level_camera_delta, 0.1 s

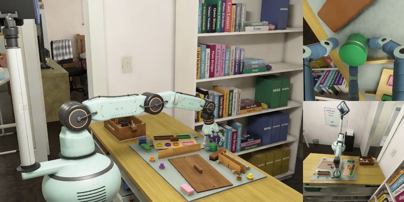R 349 743 1649, 21 97 11, -90 15 40, 58, tips 0 -37 146, 32 19 147, -32 18 146. Base. Camera 1586, 0 28 96, 100 1 0

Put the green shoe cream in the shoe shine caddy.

R500500500500500500491t500505500i496497500m504498500 B500500500
